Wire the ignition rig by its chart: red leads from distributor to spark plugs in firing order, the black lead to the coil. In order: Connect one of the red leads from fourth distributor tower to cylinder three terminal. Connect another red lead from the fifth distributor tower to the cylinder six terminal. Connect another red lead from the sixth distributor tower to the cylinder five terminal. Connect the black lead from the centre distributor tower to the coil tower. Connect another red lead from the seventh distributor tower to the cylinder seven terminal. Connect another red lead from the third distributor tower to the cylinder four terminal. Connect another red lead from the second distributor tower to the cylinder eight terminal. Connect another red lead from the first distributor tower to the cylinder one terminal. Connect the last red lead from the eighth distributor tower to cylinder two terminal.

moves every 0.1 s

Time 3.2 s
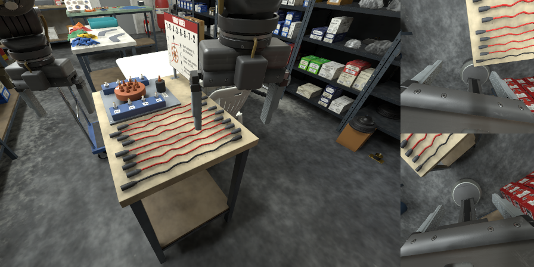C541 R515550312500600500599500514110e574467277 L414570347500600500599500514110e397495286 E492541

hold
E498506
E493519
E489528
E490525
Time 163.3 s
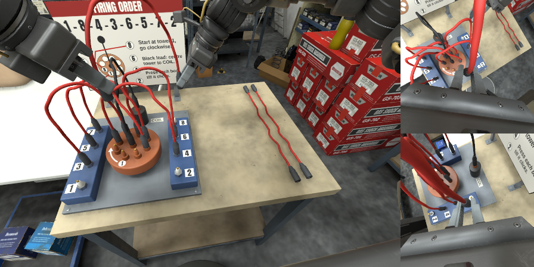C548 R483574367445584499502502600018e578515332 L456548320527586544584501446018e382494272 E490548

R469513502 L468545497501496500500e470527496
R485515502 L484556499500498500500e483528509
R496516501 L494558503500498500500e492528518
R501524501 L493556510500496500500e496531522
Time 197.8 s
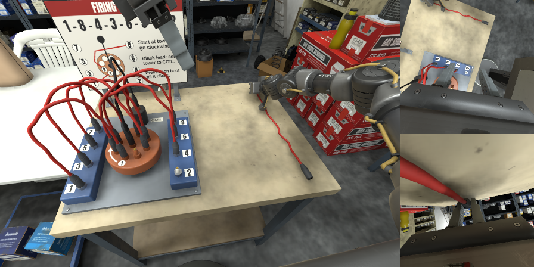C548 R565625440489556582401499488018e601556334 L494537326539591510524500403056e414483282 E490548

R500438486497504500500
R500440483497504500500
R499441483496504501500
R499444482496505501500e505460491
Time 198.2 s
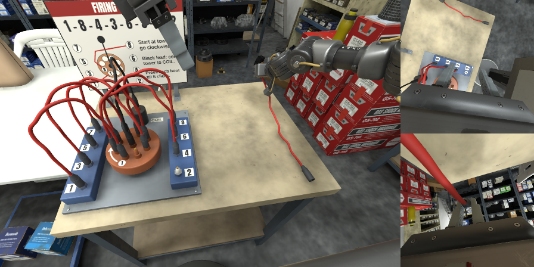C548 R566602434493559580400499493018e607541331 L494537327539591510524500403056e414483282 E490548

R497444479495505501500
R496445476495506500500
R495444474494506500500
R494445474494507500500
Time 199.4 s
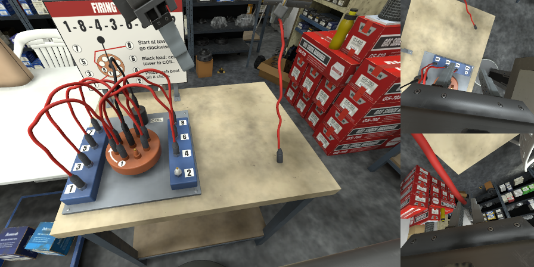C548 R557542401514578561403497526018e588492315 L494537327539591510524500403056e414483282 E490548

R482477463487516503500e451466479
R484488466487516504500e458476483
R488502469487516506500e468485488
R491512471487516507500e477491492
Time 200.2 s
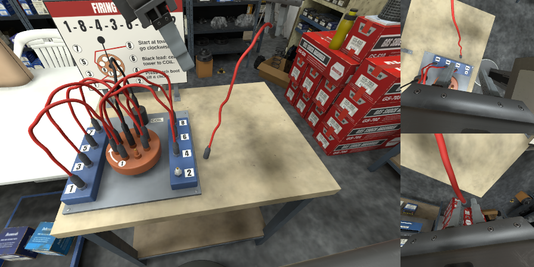C548 R548545377519595524424498565018e569480307 L494537327539591510524500403056e414483282 E490548

R505522484491515512500
R510520489492514513500 L504500501500500501500
R514519492493513514500 L522501505499500505500
R515518494493513514500 L542503508498500509500
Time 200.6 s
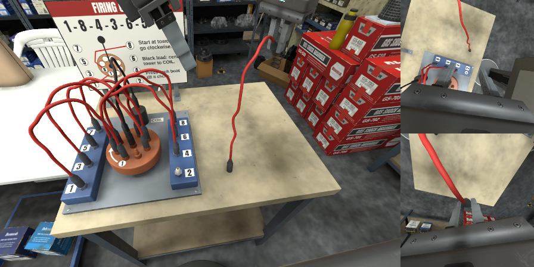C548 R551553372506599511438495579018e581485310 L497537327537592509524500403056e418482283 E490548

R517517494494514515500 L553511510497500511500
R519518495494514515500 L551522510498500510500
R517516495494514515500 L536537508499500507500
R513516495494513514500 L519549504499500504500e521520519
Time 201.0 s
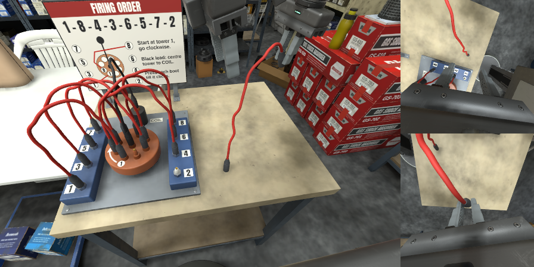C548 R557560370487599503456491589018e595493312 L515545331525597506524500403056e444483286 E490548

R511515495494513514500 L504557502e501524524
R512516495494514514500 L499559500500500500500e493526526
R515516496494514515500 L500560500e491529526
R517516496494514515500 L502559500
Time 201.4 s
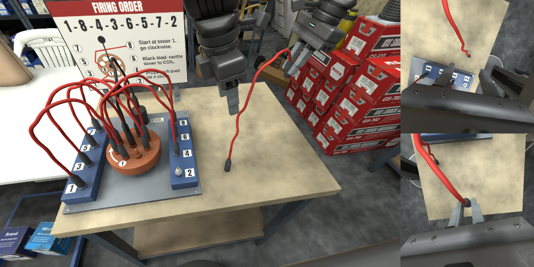C548 R563566368469595500475492597018e613503311 L517568332523597506524500403056e445493296 E490548

R517516496494513514500 L501559499
R515515496494513514500 L499558499
R514515496494513514500 L498551499
R514514496495513514500 L499542500e502523513
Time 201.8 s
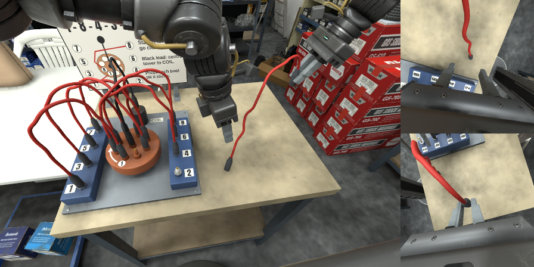C548 R569572367451587500494497600018e627515307 L517591331523597506524500403056e444506305 E490548

R511509497496509509500 L500525500
L500510499
hold
hold
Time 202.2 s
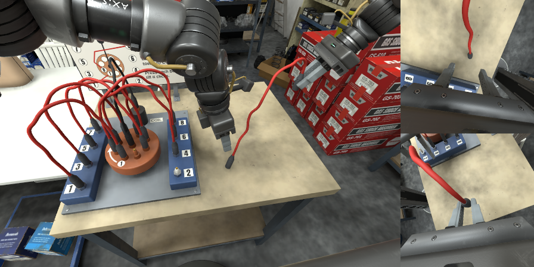C548 R572575366444583501502501600018e631520305 L517597331523597506524500403056e444510307 E490548

hold
hold
hold
R501500500 L502499500
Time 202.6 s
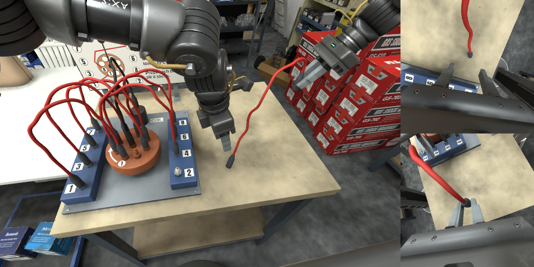C548 R572575366444583501502501600018e631520305 L517597331523597506524500403056e444510307 E490548

R500500499
L500500500
hold
hold
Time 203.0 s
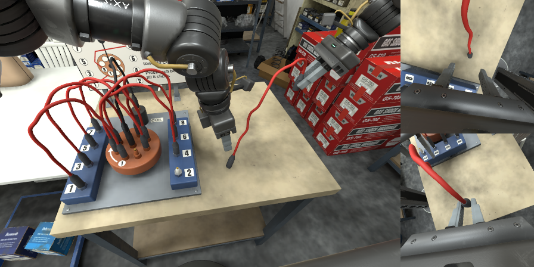C548 R572575366444583501502501600018e632520304 L518597331523597506524500403056e445510307 E490548

hold
L506517500496500498484
L512535500493500496478
R500500501 L516547501491500495500
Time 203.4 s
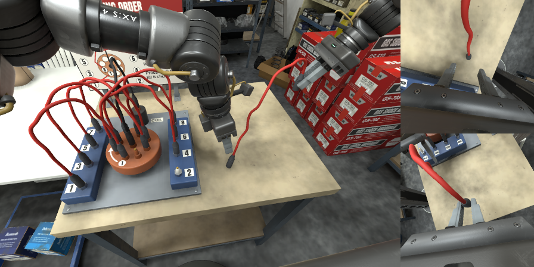C548 R572575366445583501502500600018e632520305 L520603332526597501524495403044e446516310 E490548

R500501501500500501500 L516546501492500495488
R500500500 L514540499495500497500e510534510
L511533497e510525506
L507522497e510513502
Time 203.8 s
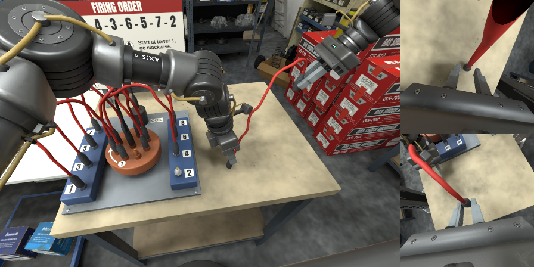C548 R572575366444583501502500600018e632521304 L525620331530595494523486404032e450530314 E490548

L504514499
L502506500
hold
hold
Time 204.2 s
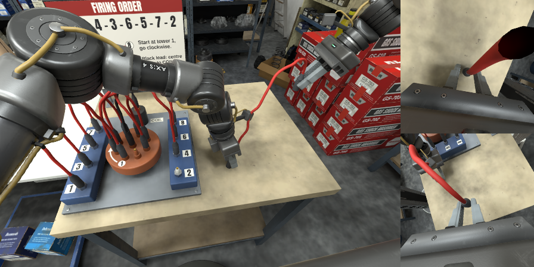C548 R572575366444583501502500600018e632521304 L527624331530595494524486404032e452532314 E490548

L499499500500500500468
hold
L500500500
hold
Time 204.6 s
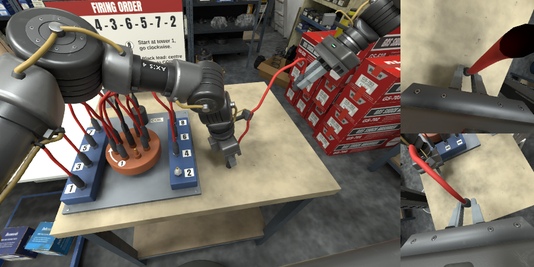C548 R572575366444583501502500600018e632521304 L526623331530595494524486404018e451532314 E490548

hold
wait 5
L499501499
hold
hold
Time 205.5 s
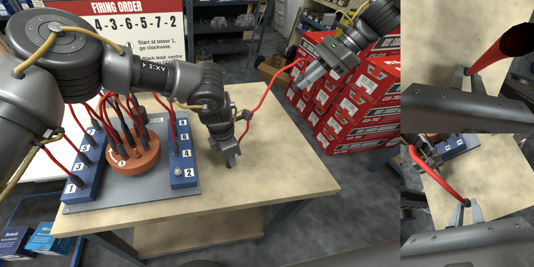C548 R572575366444583501502500600018e632521304 L526623331530595494524487404018e451532314 E490548

L497477498501496499500
R499500500 L495453497502492499500
R498499499 L494437497504490498500
L494437495504490498500e484459487
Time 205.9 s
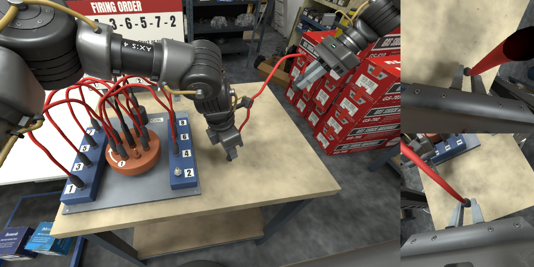C548 R572575366444583501502501600018e632521304 L525609330532595500532489406018e446523312 E490548

R498499499 L495437496503490498500e485457484
L495438496503490499500e488458481
R499500500 L495439496503490499500e489461480
R497500499 L495439496503490498500e489463479
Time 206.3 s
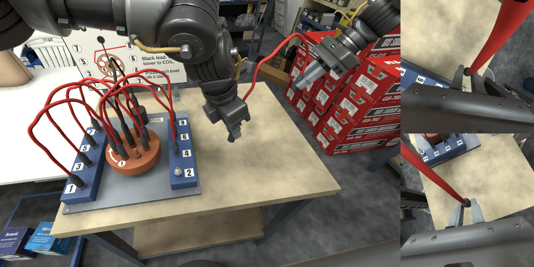C548 R572575366444583501502501600018e632521304 L523584329533594509544493411018e440506305 E490548

R490499497 L494439496503490498500e490464477
R480499495 L492440497504490498500
R464499491 L488444496504489499500
R449499486 L483448496504489498500
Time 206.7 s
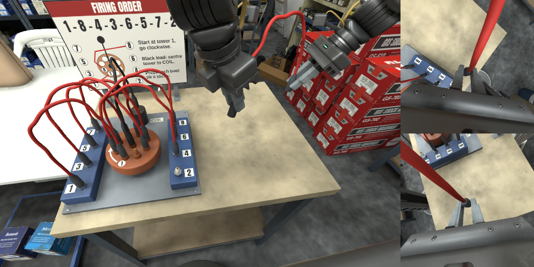C548 R564575365444583501502500600018e631521306 L520561327534592519557496418017e436493296 E490548

R442500479 L474458495503490498500
R441499474499500500500e488496511 L466465495504490498500e469480479
R444498470 L456476494504489499500e462485479
R447497466 L453484494503489499500e458490481
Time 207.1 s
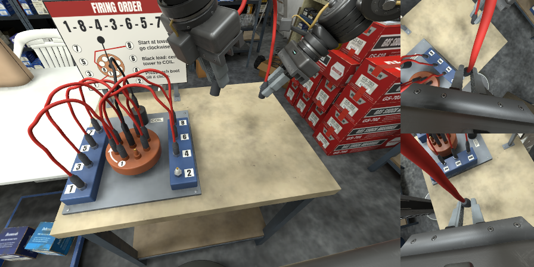C548 R542575355445583500502501600018e627520310 L508546325533590528568499427017e425485287 E490548

R450498462500500500500 L457492495502492499500
R452498460 L465496497502494499500
R453499460 L473500497502495499500
R453498459e473486514 L477500498501496500500
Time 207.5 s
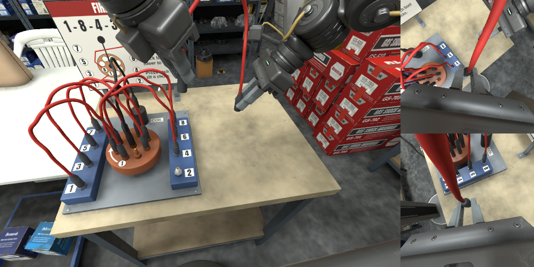C548 R523574340445583501503501600018e620517315 L493544324531589534575499434017e411484283 E490548

R453498459e468482514 L479500497501497500500
R453498459e463481514 L476500497501496500500
R453499459e458482515 L464504496502494499500
R455501461e454482514 L453511495503492499500
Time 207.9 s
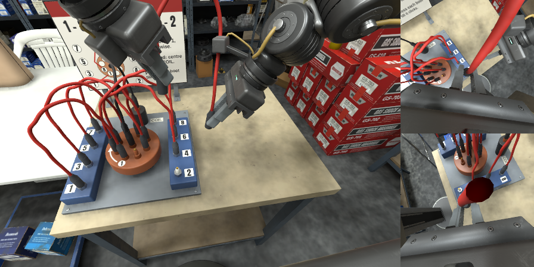C548 R504574324445583501503501600017e605510320 L482545323529588538579500438017e402485279 E490548

R462506468 L453526495503492499500
R471512475 L462541496502494499500
R484513486 L479553498e481525512
R494514495 L491559501500498500500e493526520
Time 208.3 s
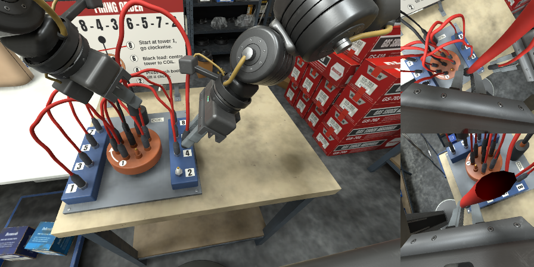C548 R493577314445583501503501600017e592507325 L468559321528586543583501445017e389494279 E490548

R496522501 L493559505500496500500e499527524
R493532504 L486554509500493500500
R486537506 L475547514500489500500
R482537507 L469542518500487500500
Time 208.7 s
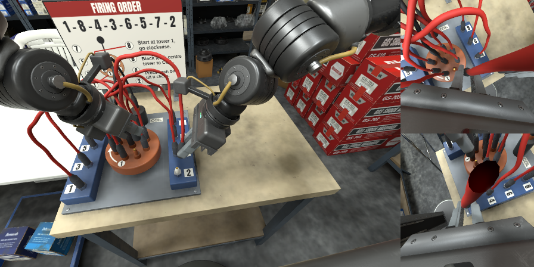C548 R489588314444583500502501600017e585514331 L462580324524586545588501452017e387505288 E490548

R486537505e478525515 L476538514500490500500
R493535503500500500500 L487534508
R499522500 L496521502
hold
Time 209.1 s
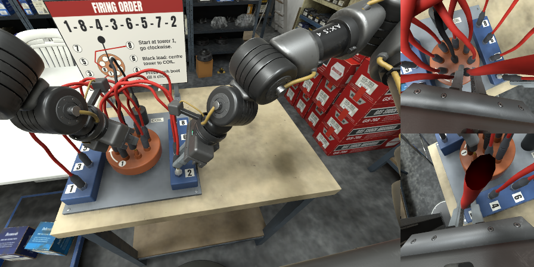C548 R485601316445583500502502600017e579523335 L455594328520586547592501460017e384515292 E490548

R500500499 L500500499500499500500
hold
hold
hold
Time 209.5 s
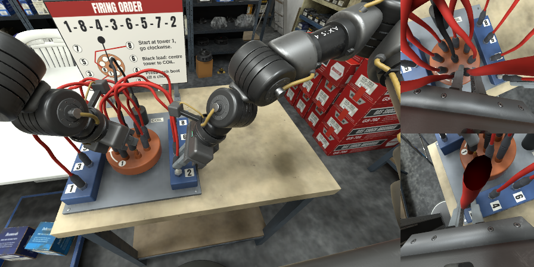C548 R485601316445583500502501600017e579524336 L455594328519586547592501461017e384515292 E490548

hold
L501500500
R499499500 L501499500
hold
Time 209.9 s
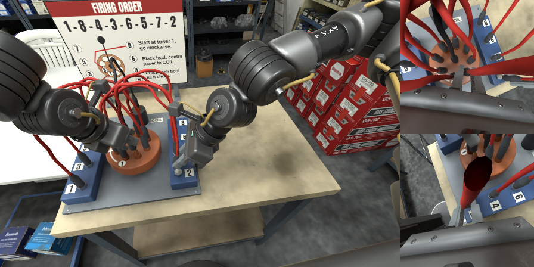C548 R485601316445583500502501600017e579523336 L455594328519586547592501461017e385515292 E490548

hold
hold
R500499500500500494500 L501500500501500500500
R500499500501500489500 L501499500502501499500
R500499500501500485500 L500499500503501498500
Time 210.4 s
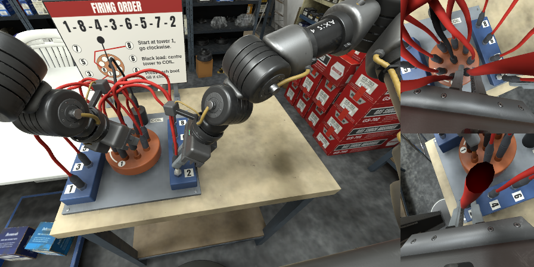C548 R485601316450587500502501600017e574520335 L455594328520585548592501461017e384515292 E490548

R500500499501500486500 L500498500503500498500
R500499500501500491500
L501499501501500500500
R502500500500500499500
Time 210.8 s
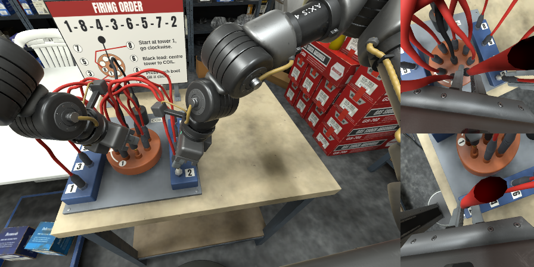C548 R485601316462592501502499600017e567514333 L456593328521584550592500461017e384516292 E490548

L501500500
hold
hold
R499501500 L500501500
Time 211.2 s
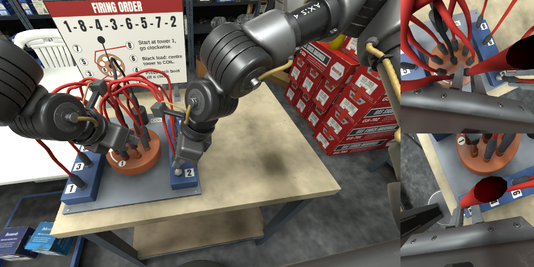C548 R485601316462593501502500600017e566514333 L456593328521584551592500460017e384516292 E490548

R500503500 L500503500
R499507500500499500500 L499507499
R499512500 L499511499
R500515500 L500515499
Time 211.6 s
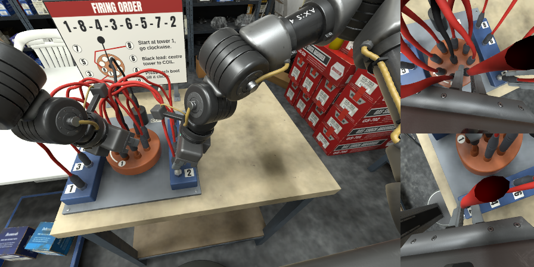C548 R485604316462593501502500600017e565516334 L455596328521584551592500460017e383518293 E490548

R500518500 L500518500
R500518499e495513505 L500519500
R500520499e494513505 L500520500
R499518500e495511504 L499517500
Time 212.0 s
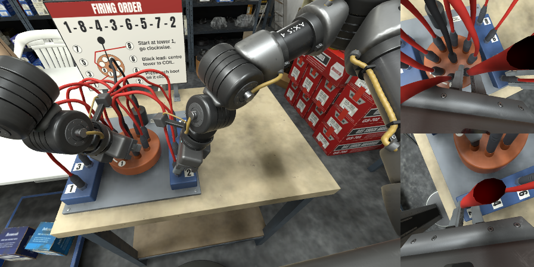C548 R485609317461592502502499600017e564520336 L455601329521583552592501461017e383523296 E490548

R499517500 L499514500
hold
hold
hold
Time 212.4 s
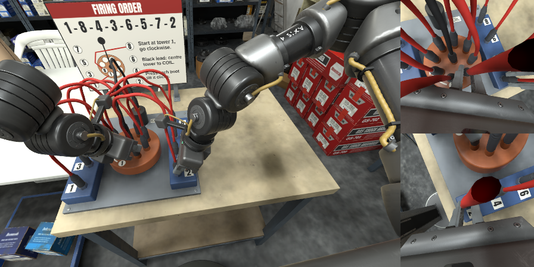C547 R485609317460592502502498600017e564521337 L455601329521582553592501461017e383523297 E490548

R499507500 L499507500
R499501500498500497510 L499502500497500501510
R499500500499500498508 L499500500497500501508
Le501495499
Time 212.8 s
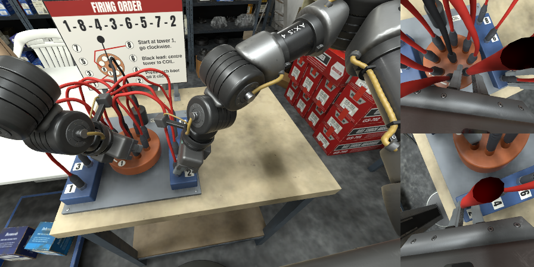C548 R485609316461592501502500600024e564520336 L456601328521583551592501461026e384522296 E490548

R499500499500500499500
R500496500 L497497499
R507480500 L493482490498500501500
R516462500500500500525 L491465481496501502500
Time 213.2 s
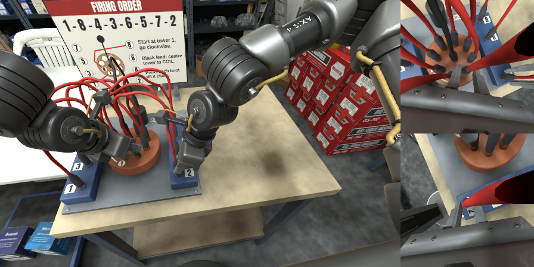C548 R487604315462592501502500600025e566518334 L455597325521585549592501460026e385519293 E490548

R526453501e537465481 L501455475496506502500
R533454502 L515456475498512501525
R537458506 L523456480499515501500
R539461508 L522455486499514501500e501471478
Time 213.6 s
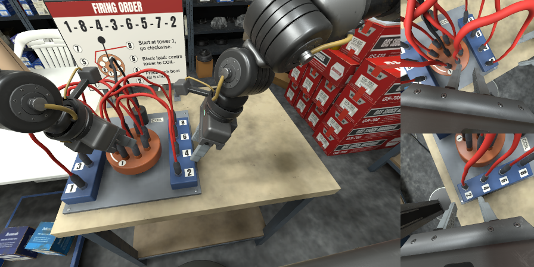C548 R499587318462592501502500600050e583506327 L460580317526586544585501447034e383506285 E490548

R539461509 L515449492499509500500e500470474
R536464507 L506446496e497473472
R523476503 L501445498500501500500e497476473
L500445499e500478474
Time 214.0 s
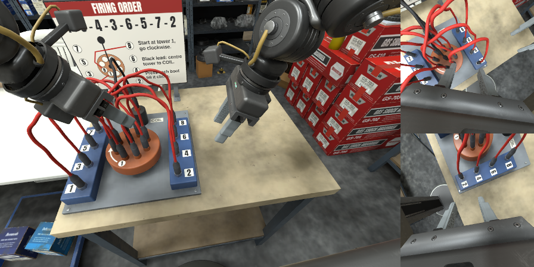C548 R511575320462592501502500600050e600502318 L462558316528586542582501442050e382495275 E490548

L500445501e502479476
R499501502 L499446502e504479477
L500445501
L501448499
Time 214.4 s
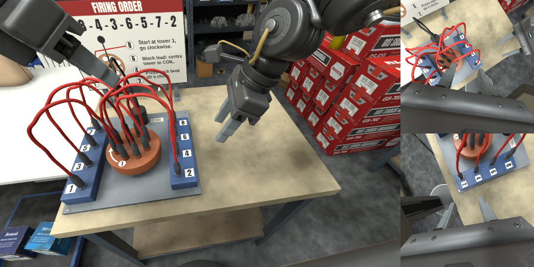C548 R512575320462592501502500600050e601501317 L462536316529587541582501442050e384486265 E490548

L501465499
L500487500
hold
hold
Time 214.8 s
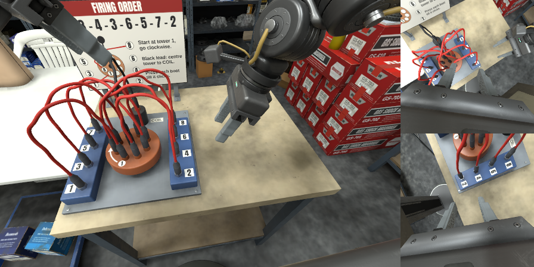C548 R511575320462592501502500600050e601501317 L462530316528587541582501442050e386483262 E490548

hold
hold
hold
hold
